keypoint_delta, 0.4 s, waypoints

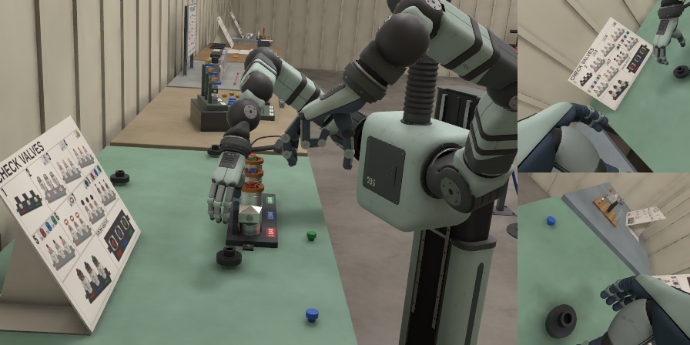R -34 432 1146, -1 100 1, -28 0 -96, 66, tips 13 0 105, 17 78 105, 3 78 105, -10 77 102. L 102 233 848, 1 100 0, 98 -1 -18, 66, tips 13 0 105, 20 -79 106, 5 -78 106, -8 -34 55. Base. Camera 547, 2 29 96, 100 -5 0

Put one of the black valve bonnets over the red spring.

R497546491498500496501500505t500502500i500499500m500498500r500500500 L500500501495499500504500499t500500500i500500500m500500500r500500500 B500500500
